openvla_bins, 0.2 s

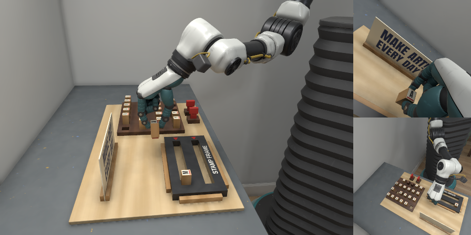R -54 14 590, -3 89 45, -99 3 -13, 7, tips 15 32 124, 16 62 125, 7 44 63, -10 42 56, -22 41 51. Base. Camera 387, 3 -89 -45

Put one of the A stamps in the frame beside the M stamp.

151 142 103 128 128 128 0 128 128 128 128 128 128 128 128 128 127 129 127 128 128 128 128 128 128
